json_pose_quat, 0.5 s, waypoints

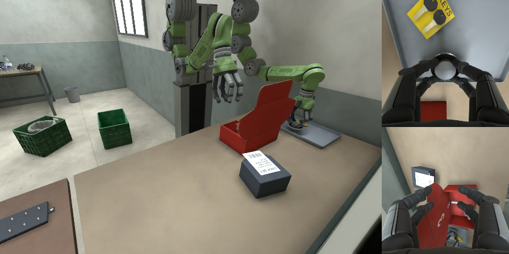R 463 -200 250, 34 -1 -94, -94 5 -34, 50, tips 19 -33 146, 18 33 146, -18 33 146, -18 -33 146. L 515 252 52, 0 0 -100, 100 3 0, 25, tips 19 20 146, 18 -21 146, -18 -20 145, -18 20 145. Base. Camera 940 -636 488, -75 44 -50, 50 87 1
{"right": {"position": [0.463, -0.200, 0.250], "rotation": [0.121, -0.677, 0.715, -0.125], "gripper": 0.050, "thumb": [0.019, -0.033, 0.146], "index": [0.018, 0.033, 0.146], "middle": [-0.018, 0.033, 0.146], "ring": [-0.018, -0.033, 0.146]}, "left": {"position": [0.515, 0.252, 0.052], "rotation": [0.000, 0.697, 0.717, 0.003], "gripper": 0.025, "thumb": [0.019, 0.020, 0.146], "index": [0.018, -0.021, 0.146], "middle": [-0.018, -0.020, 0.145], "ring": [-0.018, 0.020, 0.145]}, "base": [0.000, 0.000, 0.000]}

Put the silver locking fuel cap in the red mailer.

{"right": {"position": [0.463, -0.201, 0.250], "rotation": [0.121, -0.680, 0.712, -0.127], "ring": [-0.018, -0.034, 0.146]}, "left": {"position": [0.460, 0.205, 0.114], "rotation": [-0.001, 0.698, 0.716, 0.003], "gripper": 0.010, "thumb": [0.019, 0.008, 0.141], "index": [0.018, -0.003, 0.139], "middle": [-0.018, -0.004, 0.140], "ring": [-0.018, 0.004, 0.139]}, "base": [0.000, 0.000, -0.001]}
